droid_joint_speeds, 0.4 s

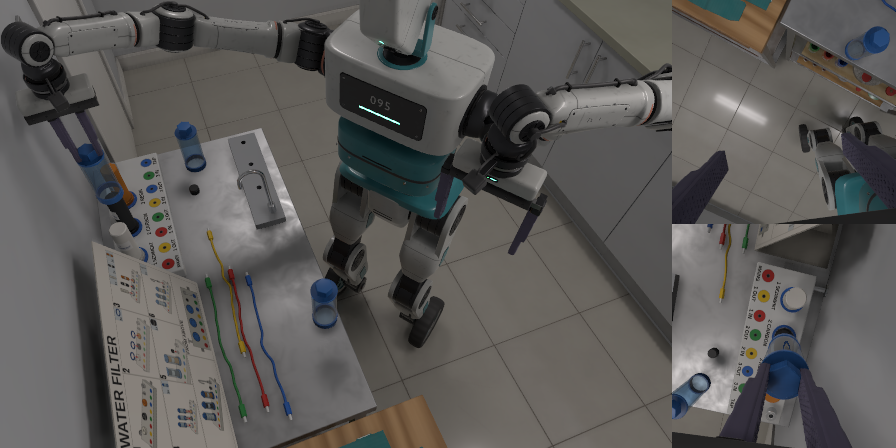R joints 114 44 -93 43 91 -112 -61, 544 -473 1166, 0 0 -100, 86 -52 0, 32. L joints -7 130 39 109 137 -99 39, 325 296 1228, 0 0 -100, 0 -100 0, 128. Torso joints 395. Base. Camera 893 378 1962, -49 -32 -81, -55 84 0

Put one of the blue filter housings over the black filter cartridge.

[-0.30, 0.26, 0.08, 0.45, 0.02, 0.26, 0.07, 0.83, 0.00, 0.00, 0.00, 0.00, 0.00, 0.00, 0.00, 0.00, 0.000, 0.000, 0.000, 0.000]
